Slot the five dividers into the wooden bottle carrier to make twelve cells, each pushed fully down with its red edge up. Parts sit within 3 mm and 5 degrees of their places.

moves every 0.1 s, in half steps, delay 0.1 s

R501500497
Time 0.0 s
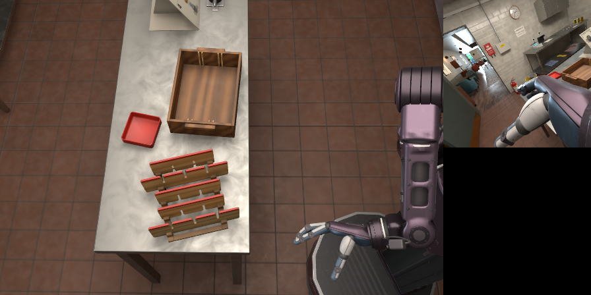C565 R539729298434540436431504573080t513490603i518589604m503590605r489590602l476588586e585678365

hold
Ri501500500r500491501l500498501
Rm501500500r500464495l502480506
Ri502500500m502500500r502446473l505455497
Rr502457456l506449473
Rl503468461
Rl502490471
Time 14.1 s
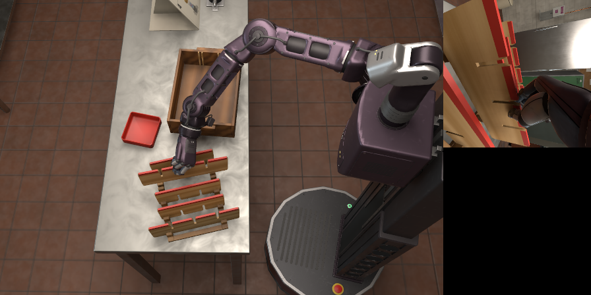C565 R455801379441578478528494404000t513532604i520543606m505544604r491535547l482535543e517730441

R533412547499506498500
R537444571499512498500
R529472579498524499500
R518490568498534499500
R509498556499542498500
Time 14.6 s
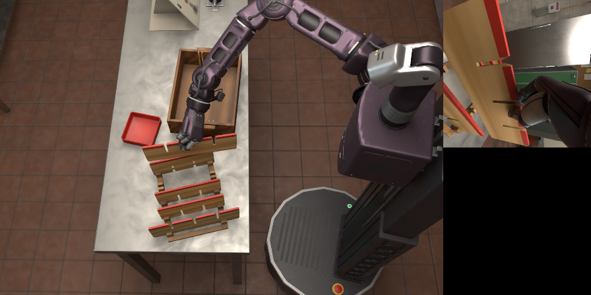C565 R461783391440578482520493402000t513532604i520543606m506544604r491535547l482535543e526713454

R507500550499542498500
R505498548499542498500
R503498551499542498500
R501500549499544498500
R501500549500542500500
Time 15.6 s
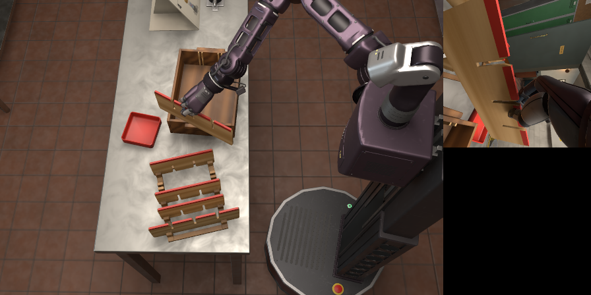C565 R463783417442579520455490411000t513532604i520543606m506544604r491535547l482535543e538713467

R498500548499542498500
R501502549499542498500
R501500549500542500500
R501500549498544501500
R499500550498544501500
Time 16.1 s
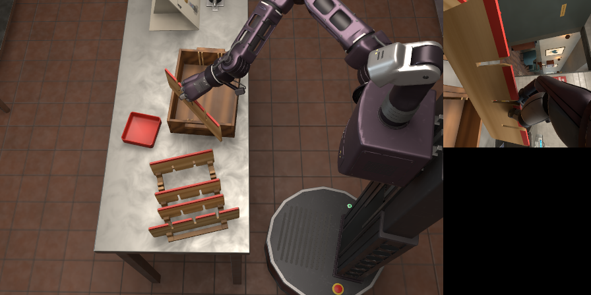C565 R462784430454580538427491432000t513532604i520543606m506544604r491535547l482535543e541717471

R501502549499542498500
R501502549499542498500
R501502549499542498500
R501502549500544500500m498483490r500501500
R501502549500542500500e492500494
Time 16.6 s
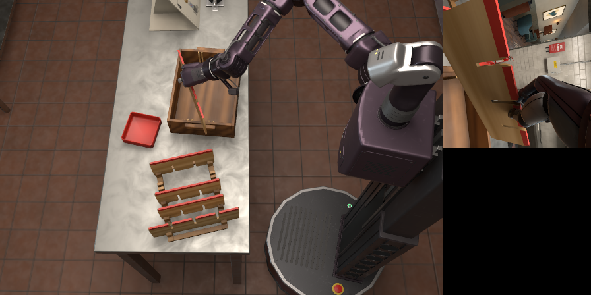C565 R463785444473581551407491465000t513532604i520543606m506544604r491535547l482535543e541720471

R501504551500542500500e492500494
R503508559499540498500e495506497
R504514563499538498500e501512502
R508518560500524500500e508512508
R507520548500512500500
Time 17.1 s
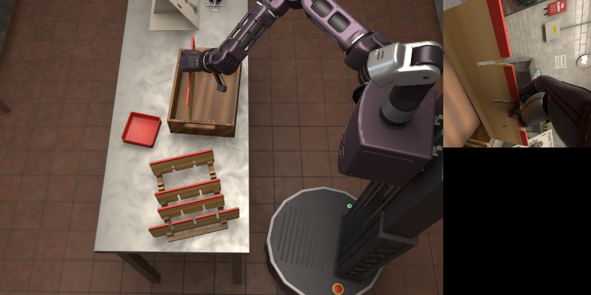C565 R463786457490582556400491495000t513532604i520543606m505544605r491536547l482535543e539721470

R505514528
hold
hold
hold
hold
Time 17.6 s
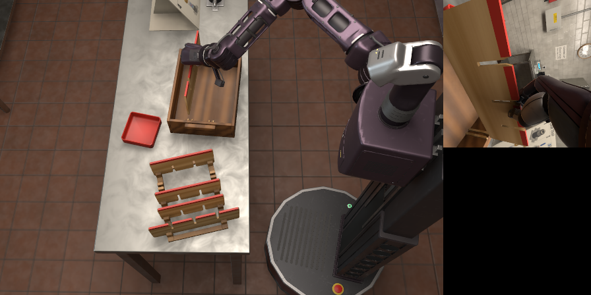C565 R464790465495582557400492504000t513532604i520543606m505544605r491536547l482535543e541723471

hold
hold
R501498496
hold
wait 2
R503500495501500502500
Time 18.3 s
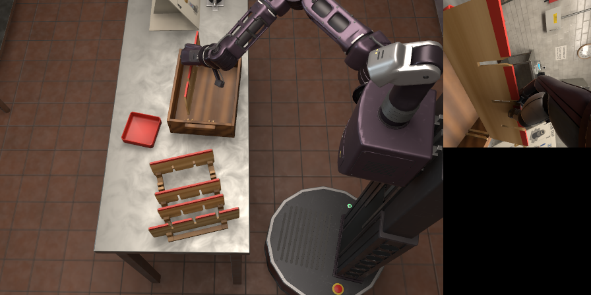C565 R464790465495582557400492503000t513532604i520543606m505544605r491536547l482535543e540723471

R505504495503498503500
R503512495
R503518497
R501520498
R501518498
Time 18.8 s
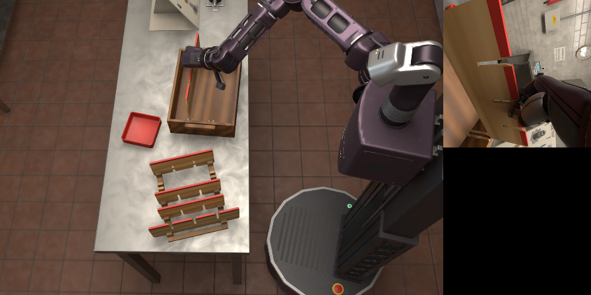C565 R464792465494581558401490503000t513532604i520543606m505544605r491536547l482535543e540724471

R502514499
R502512501502500499500
R502510499504500501500e501516502
R501508496506500500500
R502508491506500500500
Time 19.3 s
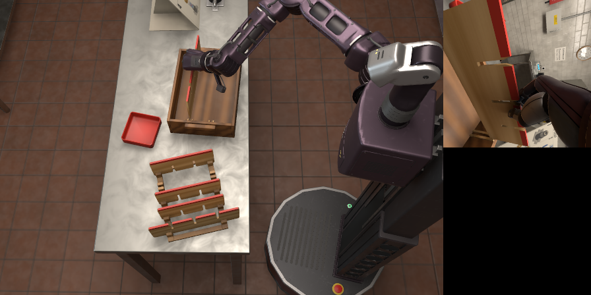C565 R465796465494581559401490502000t513532604i520543606m505544605r491536547l482535543e540727471

R500506492506500500500
R500504494506500498500
R501498496
hold
hold
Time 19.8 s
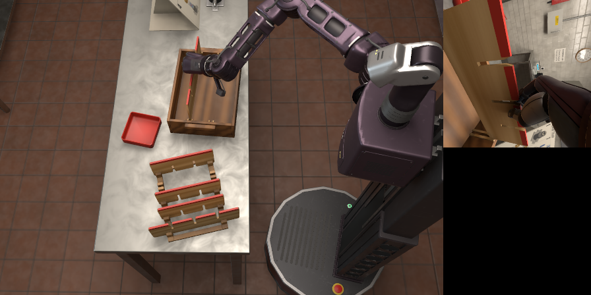C565 R464798464494578562400491502000t513532604i520543606m505544605r491536547l482535543e538729469

hold
R500506494502500501500
R502516491504500501500
R502530491
R501538496
R501544498
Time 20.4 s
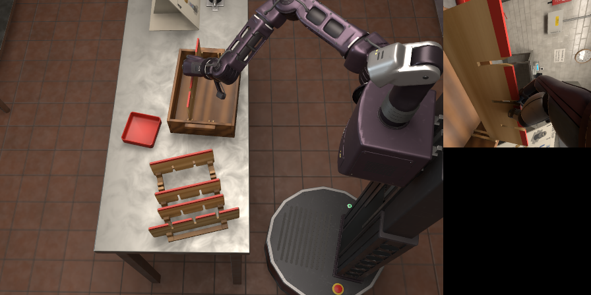C565 R464800464494577564400491502000t513532604i520543606m505544605r491536547l482535543e537731468

R501550498
R501548498
R501542498
R501530498
R501522498
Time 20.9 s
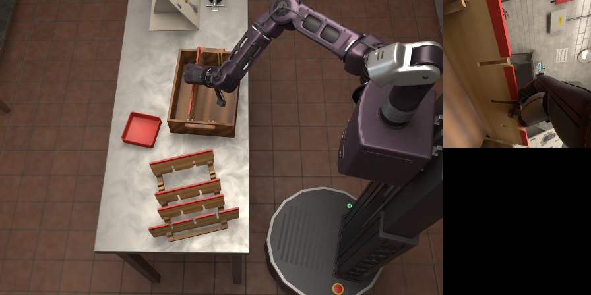C565 R464812464494577564400491502000t513532604i520543606m505544605r491536547l482535543e535739466

R501512498
Rt505534479i494479488
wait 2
Rt502519492i497489495m499491495
R501498498t501500500i499500500m500499500
Rt500498500i500502500m500502500
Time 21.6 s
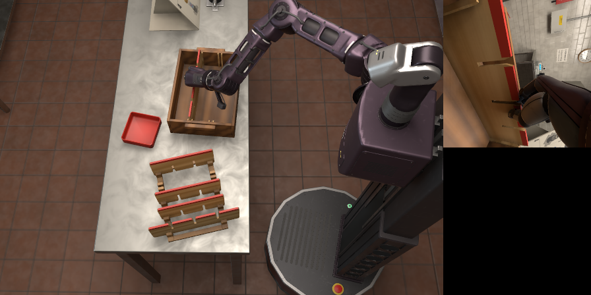C565 R464815464494577564400490502000t512532604i520543606m505544605r491536547l482535543e535741465

R502492499t500497500i500504500m500504500
R503470497t500491499i501512499m500512499r500500501l500500501
R502442491t500485500i500518500m500516500r500499504l500498504
R501416473500498500500t500491500i500512499m500511500r500499503l500499503e503446510
R500404454500494500500i500505500r500499505l501498503e500440506
